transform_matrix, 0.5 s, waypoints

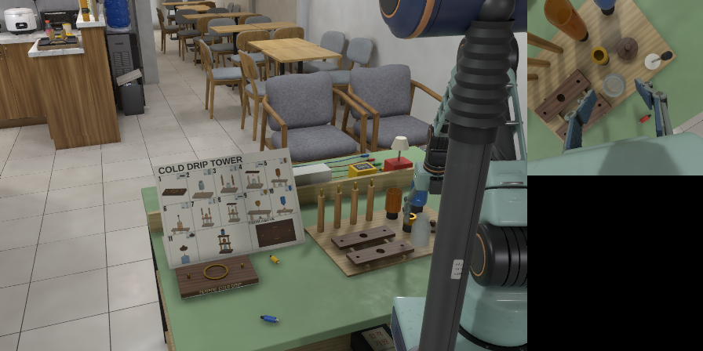R 580 -23 107, 24 -1 -97, -4 -100 0, 86. Base. Camera -659 359 805, 91 6 -41, 6 -100 -2
matrix: 0.969 -0.039 0.243 0.580 -0.037 -0.999 -0.009 -0.023 0.243 0.000 -0.970 0.107; gripper: 0.086
base: 0.000 0.000 0.000

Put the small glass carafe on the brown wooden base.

matrix: 0.967 -0.047 0.252 0.594 -0.046 -0.999 -0.010 -0.024 0.252 -0.002 -0.968 0.060
